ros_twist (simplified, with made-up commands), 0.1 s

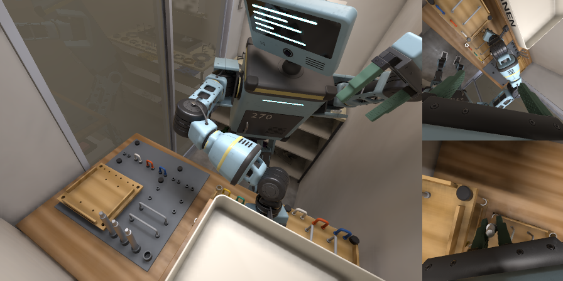R 626 -101 166, 34 2 -94, 7 -100 0, 17. L 499 9 582, 3 -43 -90, 23 -88 42, 110. Base. Camera 851 -291 780, -72 2 -70, -7 99 10

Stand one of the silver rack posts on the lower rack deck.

right_twist: {linear: {x: 0.002, y: -0.001, z: -0.019}, angular: {x: 0.00, y: 0.00, z: 0.00}}
right_gripper: {position: 0.000}
left_twist: {linear: {x: 0.000, y: 0.000, z: 0.000}, angular: {x: 0.00, y: 0.00, z: 0.00}}
left_gripper: {position: 0.110}
cmd_vel: {linear: {x: 0.000, y: 0.000}, angular: {z: 0.00}}
